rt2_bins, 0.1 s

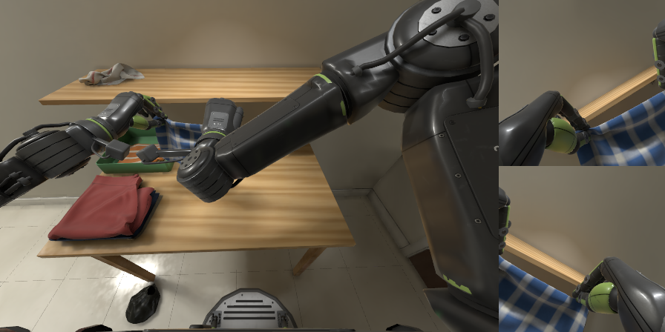R 482 75 374, 77 3 -64, 64 -11 76, 0, tips 12 46 124, 21 47 125, 3 56 126, -12 47 122, -28 49 109. L 510 239 371, 70 -29 -65, -65 11 -75, 0, tips 14 -36 125, 20 -50 125, 5 -53 124, -12 -47 121, -28 -49 109. Base. Head 0 46. Camera 103 3 604, 70 0 -72, 0 -100 0

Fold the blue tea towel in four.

0 128 128 128 128 128 128 255 128 128 128 128 128 128 128 128 128 128 128 128 128 128 128 128 128 128 128 128 128 255 128 128 128 128 128 128 128 128 128 128 128 128 128 128 128 128 128 128 128 128
